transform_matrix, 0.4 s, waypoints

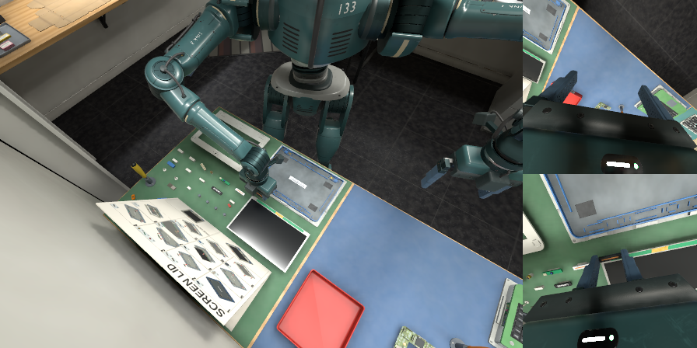R 444 -94 52, 0 0 -100, 40 91 0, 39. L 437 368 292, 0 0 -100, 0 100 0, 110. Base. Camera 755 20 802, -45 -15 -88, -23 97 -4
right matrix: -0.915 0.404 -0.005 0.444 0.404 0.915 0.001 -0.094 0.005 -0.001 -1.000 0.052; gripper: 0.039
left matrix: -1.000 -0.001 0.000 0.437 -0.001 1.000 0.001 0.368 0.000 0.001 -1.000 0.292; gripper: 0.110
base: 0.000 0.000 0.000

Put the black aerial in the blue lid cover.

right matrix: -0.915 0.404 -0.001 0.456 0.404 0.915 0.006 0.020 0.003 0.005 -1.000 0.051; gripper: 0.029
left matrix: -1.000 -0.001 0.000 0.437 -0.001 1.000 0.000 0.368 0.000 0.000 -1.000 0.293
